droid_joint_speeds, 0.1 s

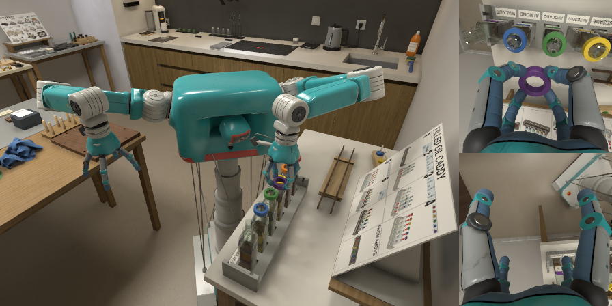R joints 76 100 -52 122 114 -99 -46, 332 -392 1140, 0 0 -100, 0 100 0, 126, tips 0 -73 123, 72 0 123, 0 72 123, -72 0 123. L joints 109 46 -83 99 -71 82 -96, 443 87 1120, 9 -6 -99, -98 -18 -8, 38, tips 0 24 123, 25 0 123, 0 -27 123, -26 0 123. Torso joints 472. Base. Camera 1009 -146 1627, -81 13 -57, 16 99 -2

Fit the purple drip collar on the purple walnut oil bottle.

[0.00, 0.01, 0.00, 0.00, 0.00, 0.00, -0.01, 0.00, 0.000, 0.000, 0.000, 0.000, 0.000, 0.000, 0.000, 0.000, 0.000, 0.000, 0.000, 0.000, 0.01, -0.83, -0.19, -1.12, -0.03, -0.11, -0.51, 0.81, 0.000, 0.000, 0.000, 0.000, 0.000, 0.000, 0.000, 0.000, 0.000, 0.000, 0.000, 0.000, -0.001, 0.000, 0.000, 0.00]
